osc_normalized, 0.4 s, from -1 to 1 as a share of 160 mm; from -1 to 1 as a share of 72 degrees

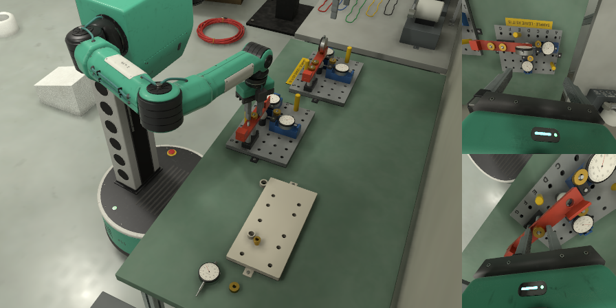R 498 -17 125, 0 0 -100, 46 89 -1, 32. L 551 502 272, 0 0 -100, 0 100 0, 110. Base. Camera 1019 -975 1028, -38 60 -71, 85 53 0

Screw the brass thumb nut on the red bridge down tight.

[0.001, 0.000, 0.003, 0.007, 0.005, 0.666, 0.43, 0.000, 0.000, 0.000, 0.000, 0.000, 0.000, -1.00, 0.000, 0.000, 0.000]
